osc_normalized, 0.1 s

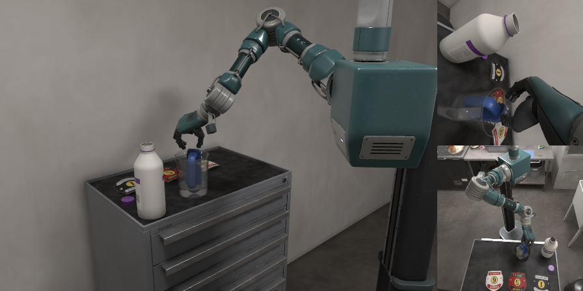R 511 -310 190, 1 -52 -85, 100 -1 1, 34, tips 15 22 125, 24 71 126, 6 71 125, -10 40 66, -21 39 60. Camera 318 859 557, 8 -95 -30, -100 -8 -1

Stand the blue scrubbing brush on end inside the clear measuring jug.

[-0.004, 0.026, 0.115, 0.000, 0.000, 0.000, 0.14, 0.000, -0.010, 0.000, 0.000, 0.012, 0.000, 0.000, 0.012, 0.000, 0.000, 0.000, 0.000, 0.000, 0.000, 0.000]
